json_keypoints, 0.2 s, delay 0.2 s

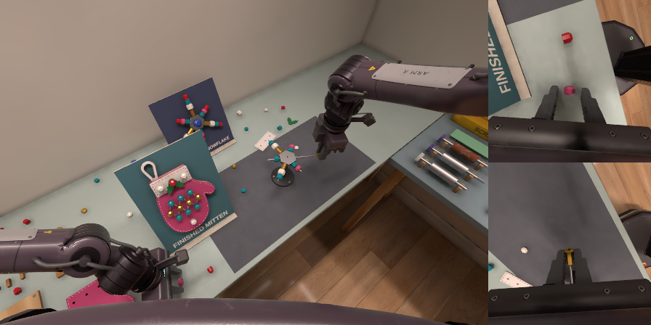R 588 -225 917, 0 1 -100, -99 -15 0, 12. L 231 176 831, 7 -25 -97, -96 -27 0, 34. Base. Head 2 54. Camera 128 2 1507, 58 2 -82, 3 -100 0
{"right": {"points": [587.5, -225.6, 1037.1, 603.6, -222.4, 917.1, 571.8, -227.1, 917.0]}, "left": {"points": [223.2, 205.7, 946.6, 205.4, 168.7, 830.7, 257.4, 183.4, 830.6]}, "base": [0.0, 0.0, 0.000], "head": [0.028, 0.949]}

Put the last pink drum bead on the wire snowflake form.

{"right": {"points": [586.2, -216.3, 1036.8, 596.3, -214.0, 916.8, 576.4, -217.0, 916.8]}, "left": {"points": [223.3, 206.3, 931.8, 205.5, 169.2, 815.9, 257.6, 183.9, 815.8]}}
